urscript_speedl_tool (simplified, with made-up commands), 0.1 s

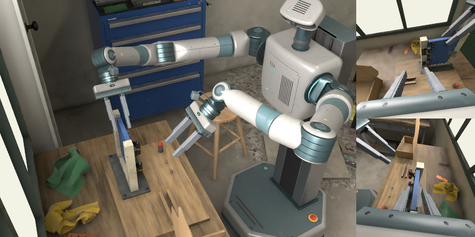R -217 1023 1121, 24 75 -61, -93 0 -36, 40. L -30 1031 1023, -68 69 -26, -36 0 93, 61. Base. Camera 1274, -1 66 75, 100 1 0

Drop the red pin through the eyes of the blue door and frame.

right: speedl(in_tool([0.075, -0.053, -0.071, -0.24, 0.02, 0.26]), a=5)
right: rq_move(176)
left: speedl(in_tool([0.000, 0.000, 0.000, 0.00, 0.00, 0.00]), a=5)
left: rq_move(134)
set_base([0.000, 0.000, 0.00])
